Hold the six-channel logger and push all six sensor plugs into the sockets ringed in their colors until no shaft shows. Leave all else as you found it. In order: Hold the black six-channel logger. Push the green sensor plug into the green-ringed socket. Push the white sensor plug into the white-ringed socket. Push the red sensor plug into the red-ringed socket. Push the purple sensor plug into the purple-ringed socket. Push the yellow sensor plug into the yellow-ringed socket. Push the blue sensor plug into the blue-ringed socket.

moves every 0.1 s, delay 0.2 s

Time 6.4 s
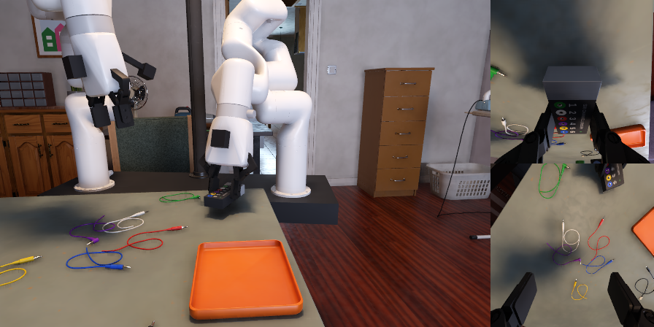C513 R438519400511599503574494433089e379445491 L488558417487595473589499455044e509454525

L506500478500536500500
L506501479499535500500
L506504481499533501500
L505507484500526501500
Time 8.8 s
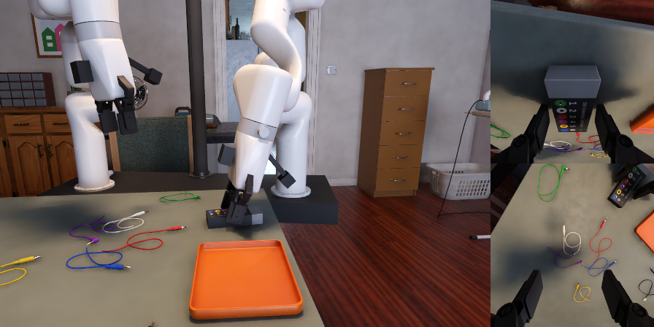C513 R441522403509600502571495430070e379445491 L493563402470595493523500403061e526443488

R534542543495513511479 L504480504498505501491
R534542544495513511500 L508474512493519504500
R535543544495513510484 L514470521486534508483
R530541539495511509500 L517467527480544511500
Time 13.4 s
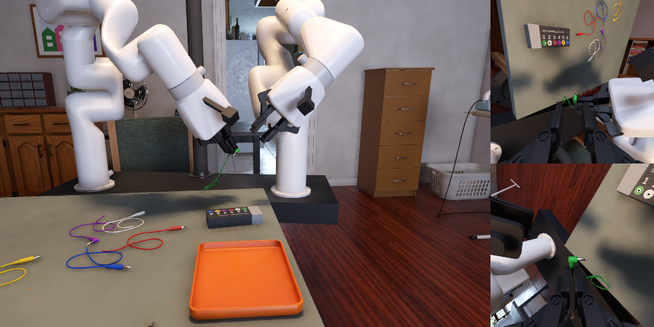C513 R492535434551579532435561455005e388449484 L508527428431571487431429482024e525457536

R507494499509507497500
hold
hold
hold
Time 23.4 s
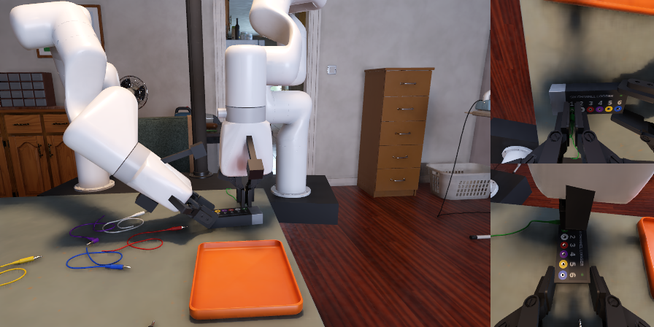C513 R481563399575564518523500403044e388464459 L500557403498600506402500481006e527443488

L501506502
L501506502
L501506502
L501507503
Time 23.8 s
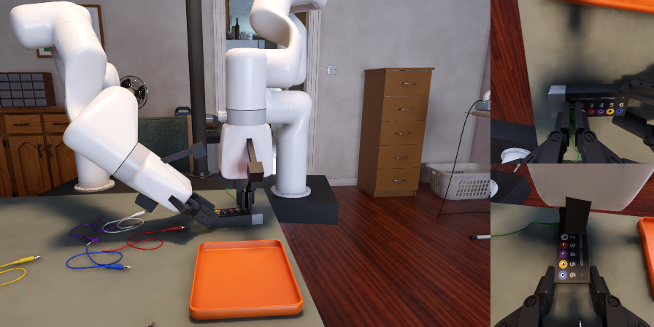C513 R481563399575564518523500403044e388464459 L500558403498600505402499481006e528443487

L501508503
hold
L501506503
L501503502
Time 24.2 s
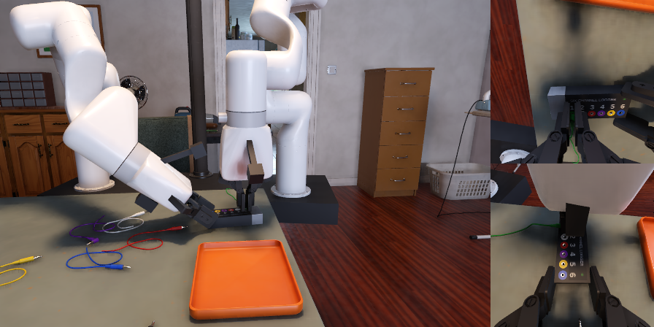C513 R481563399575564518523500403044e388464459 L500559403498600505402499480006e528443486

L500501501
L500501500
hold
hold
L500500500
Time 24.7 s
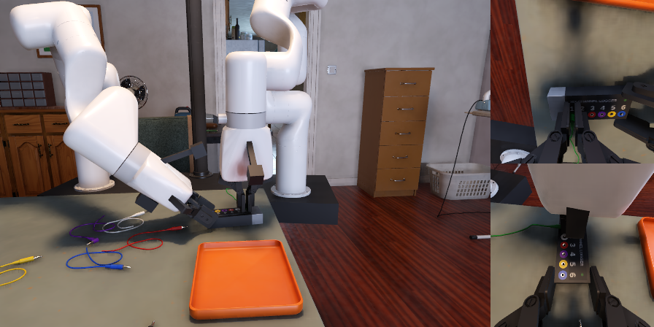C513 R481563399575564518523500403044e388464459 L500560403498600506402500481006e528443486

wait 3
R500500500500500500516 L500500500500500500510
L500500500500500500506
hold
hold
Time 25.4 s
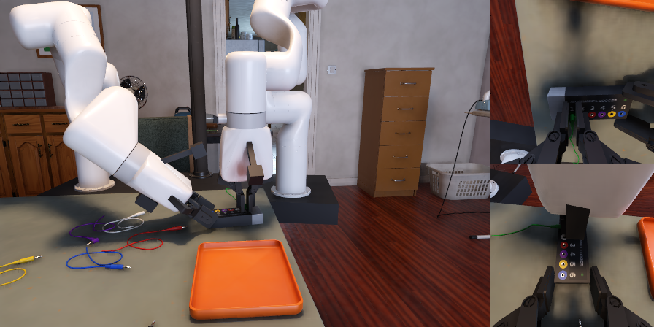C513 R481563399574564518523500403053e388464459 L500560403498600506402500481014e528443486

R500499500
R498497500 L500498499
R497493499 L501495497
R494487498 L501491495
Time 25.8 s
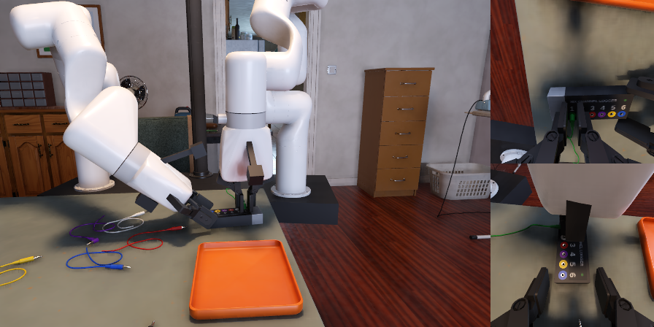C513 R481563399575564518523500403060e388464459 L500560403498600506402500481012e528443486

R489482499500498499493 L503488494499504502508
R477477503502492498500 L505485495497516509500
R464479509504485496485 L509485498493528515516
R452485513505479493500 L511488502490536518500e505499524
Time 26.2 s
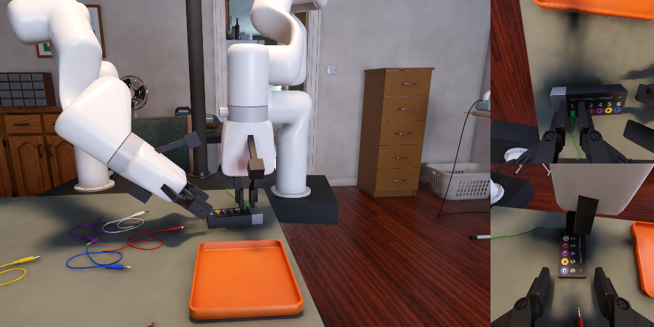C513 R478557399575564519525500403054e386462461 L501556401496600505401497485020e528443487

R445493517506475491486 L511490504487539519513e514499520
R441498518507473490500 L512491503484539520500e520500517
R442500518507474489492 L512492505481539520513e521500514
R453507514506479490500 L512492504478537519500
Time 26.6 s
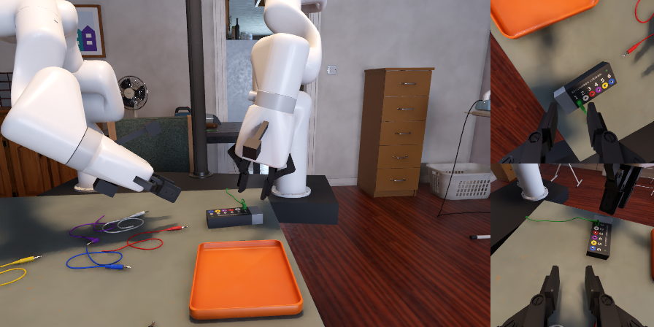C513 R459552404571555544552502414031e378461460 L505551402473596497410476536041e529443496

R467512511505485492500 L512491505475536518513
R483513506504491495500 L513491504473535517500
R494510502502496498500 L511491504472532515506
R500506500 L510493503476524512500
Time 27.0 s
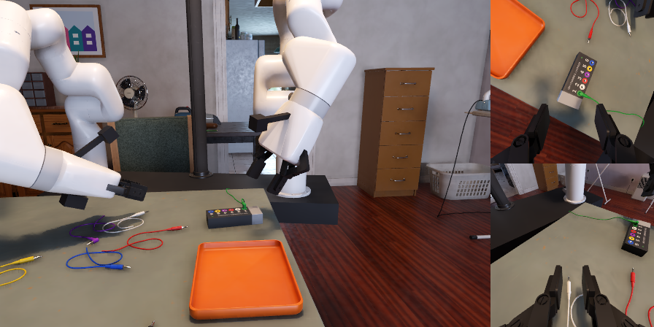C513 R441555409563543564571500430026e372468452 L510547404446584489448477582062e536443502

L506495503484515508500
R500500500 L503498501492507504500
hold
hold
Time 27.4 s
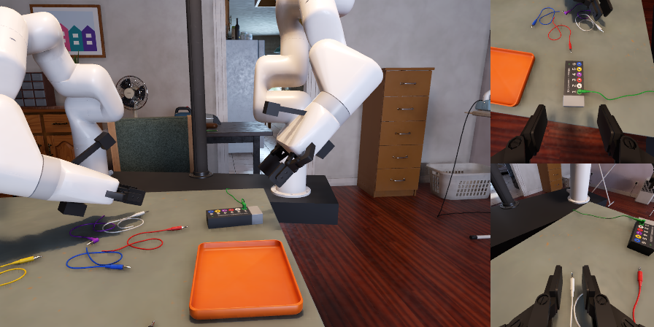C513 R441557409562542566573500431026e371471450 L513544405431571484477499597066e539443503

hold
R500504500500500500495
R500509500500500500489
R500515500
R501517500
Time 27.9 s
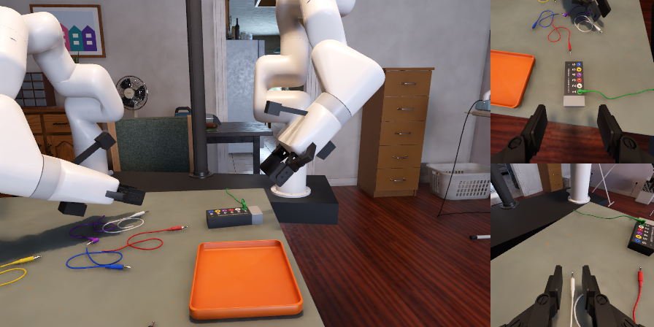C513 R441557409562542566573500432025e371471450 L513544405431570484477500597066e540443502

R500515500
R500510500
hold
R500501500
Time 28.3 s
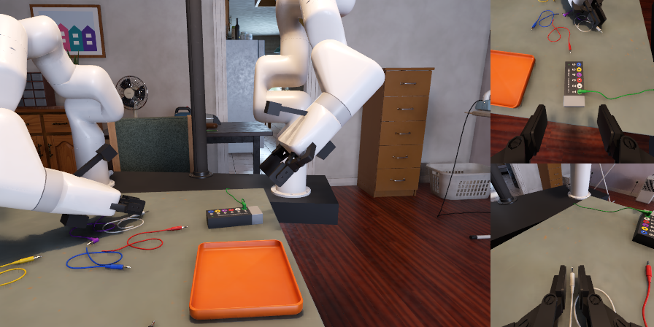C513 R441563409562542566573500432015e371474448 L513544405431571484477500597066e539443502

hold
R500501500500500500492
R500501500500500500492
R500501500500500500492
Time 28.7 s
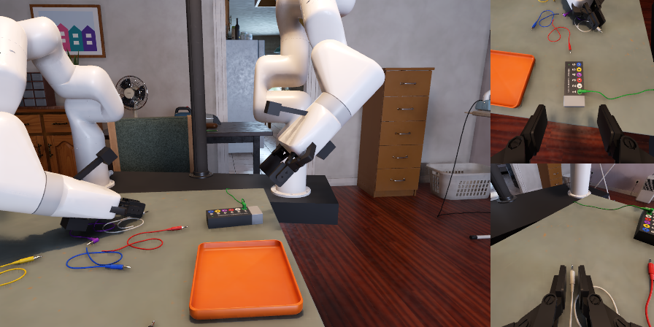C513 R441564409562542566573500432015e371474447 L513544405431571484477500597066e539443502

hold
hold
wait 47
R500501501500500500508
hold
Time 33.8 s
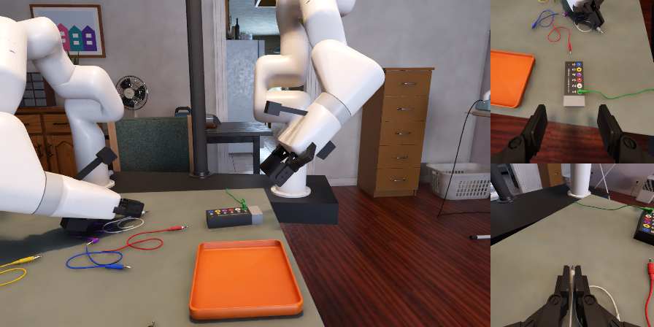C513 R441564409562542566573500432006e371474447 L513544405431571484477500597066e539443502

R500501501
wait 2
R500500501
R500500501500500500493
R500500501500500500486
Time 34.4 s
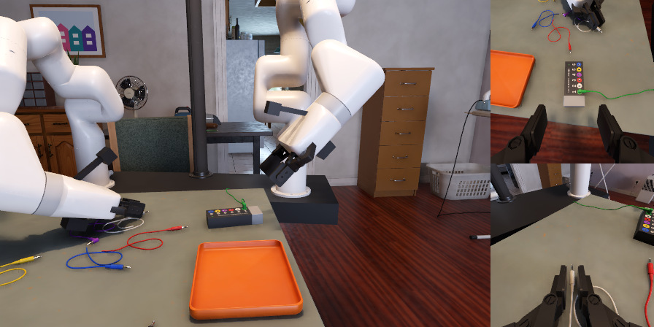C513 R441564409562542566573500431014e371474447 L513544405431571484477500597066e539443502

hold
hold
hold
hold
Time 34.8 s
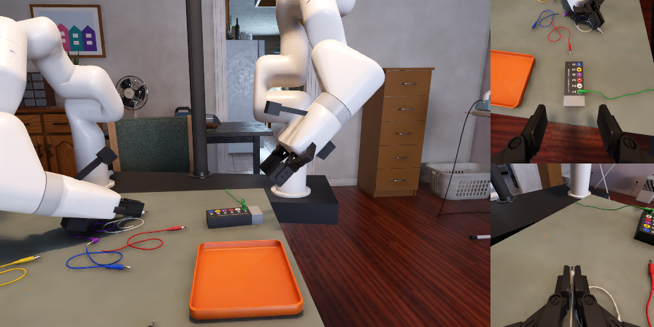C513 R441564409562542566573500431006e371474447 L513544405431571484477500597066e539443502

R500495500
R501488500501501502500
R505475500505505509500
R511466502510510518500
R517460504516516529500
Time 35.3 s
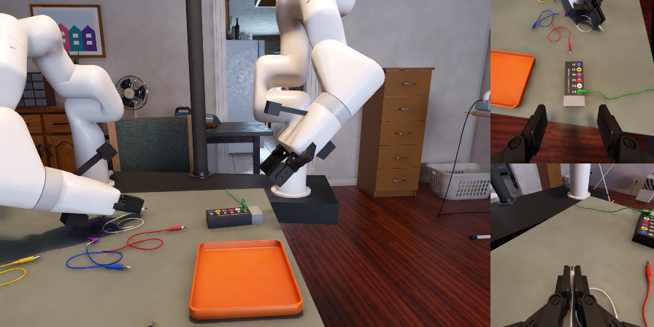C513 R441561409562543566572502430006e371473448 L513544405431571484477500597066e539443502

R521461505521521536500
R525466505521525538500
R529471506521527538500
R533475506520530538500
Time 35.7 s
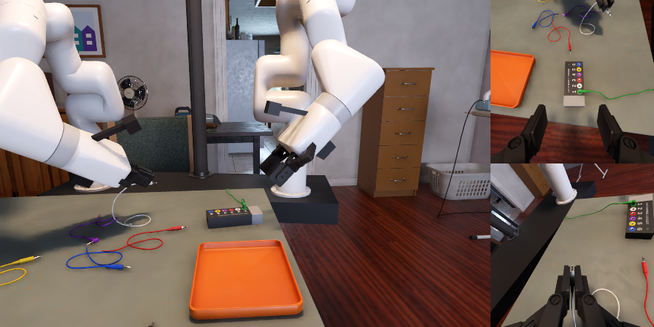C513 R447547410558552563550538422006e376463457 L513544405431570484477500597066e539443502

R536479505519531538500
R537483505518533536500
R540485505518535535500
R540488506516536534500
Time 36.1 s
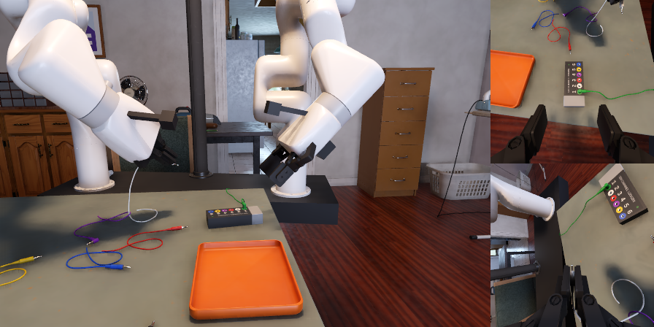C513 R461536413550567556480571433006e383457466 L513544405431571484477500597066e539443502

R541490505515537534500
R542492505514539533500
R541495503512540532500
R538498500510541530500
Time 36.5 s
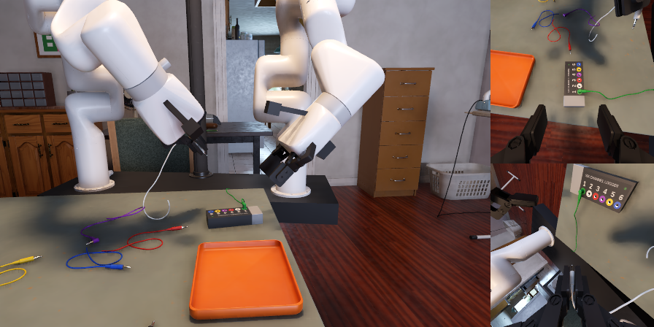C513 R478531416541577548423557473006e390457469 L513544405431571484477500597066e539443502

R535502495509541528500
R525515484508540525500e530522493
R514528472506536522500 L499502500
R502538467504526516500 L496511501
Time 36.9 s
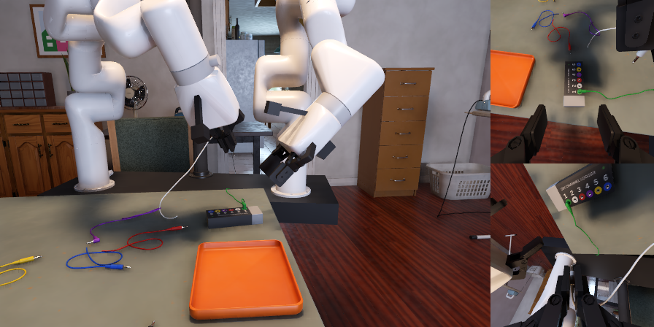C513 R493531415531587539407520530006e401462470 L513544405431571484477500597066e539443502

R496539470502516509500 L492523501
R495529480501508504500 L491529502
R497518492500503501500 L493528501
L496518502
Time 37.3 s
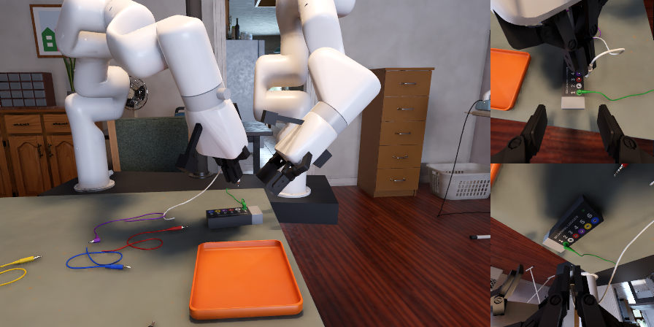C513 R494546403525591534419500559006e410473464 L511550405431571484478500597066e539443499

L499508501
R500501500
hold
hold
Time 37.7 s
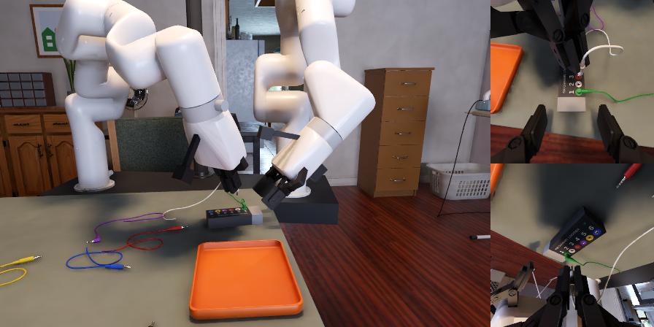C513 R493548402525591534420500560006e410475462 L510556406431570484477500597066e538443492

R500504500 L498503499
R500507500 L497507499500500500495
R499512501 L494512499
R500513501 L494514498500500500492
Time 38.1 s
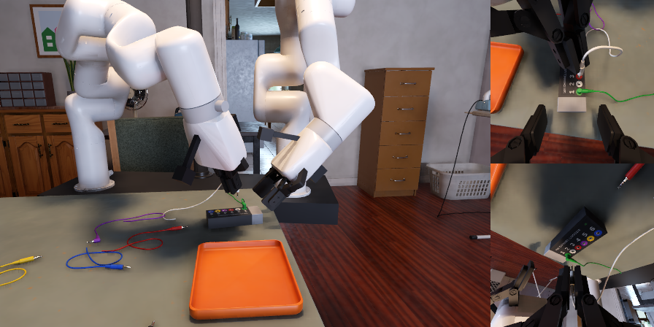C513 R494549402525591533420500560006e411475462 L509557406431570484477500597066e538443492

R500511500 L494514499
R500508500 L497510499
L498504499
hold
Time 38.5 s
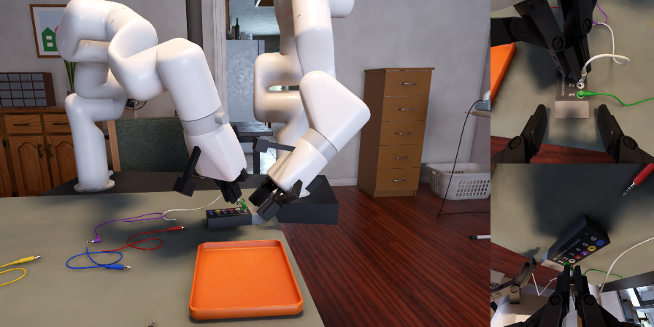C513 R493554402525591534420500560006e411476462 L507563405431571484477499597064e536443486

hold
hold
L500500500500500500460
L500500500500500500460
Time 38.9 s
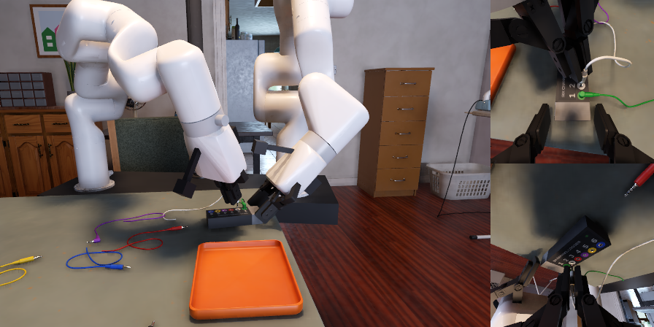C513 R493554402525591534420500560006e411476462 L507563405431571484477500597058e536443485

L500500500500500500460
L500500500500500500490
L500500500499500500490
L500500500499500500490
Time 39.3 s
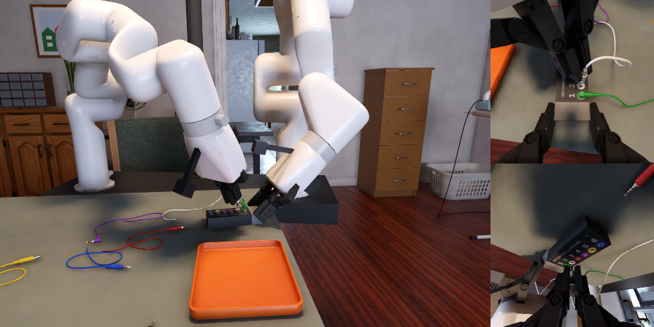C513 R493554402525591534420500560006e411476462 L507563405431571484477499597044e536443485

hold
hold
L500500500500500500500
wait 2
R500501500
R500502500
R500503500
R500505501
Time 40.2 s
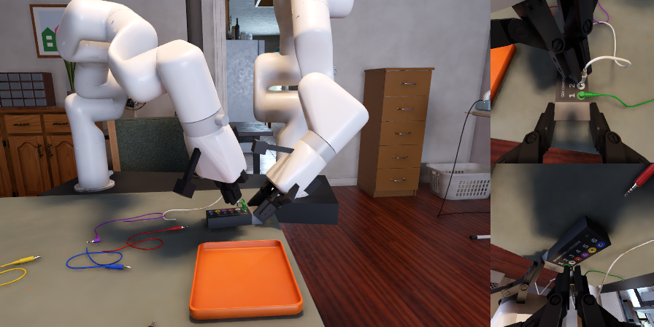C513 R493554402525591534420500560006e411476462 L507563405431571484477500597044e536443485

R500506501
R500507501
R499507501
R499508501
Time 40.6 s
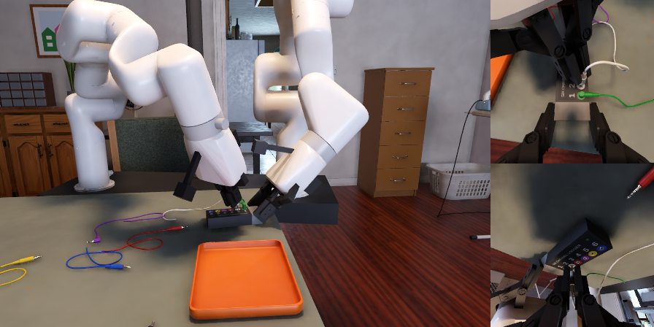C513 R493556402525591534420500560006e411476462 L507563405431571484477500597044e536443485

R499508501
R498509501
R498510502
R497511502
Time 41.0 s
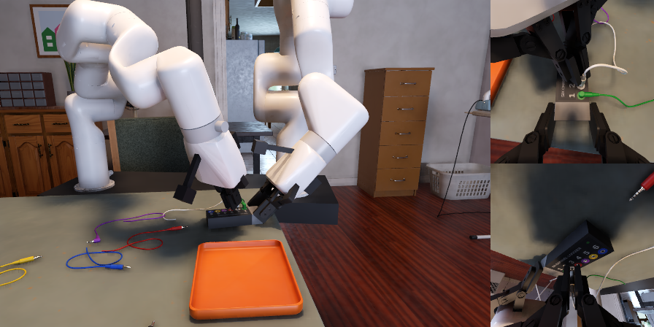C513 R493557402526591534420501560006e411476462 L507563405431571484477500597044e536443485

R497512502
hold
R498509502
R499504501
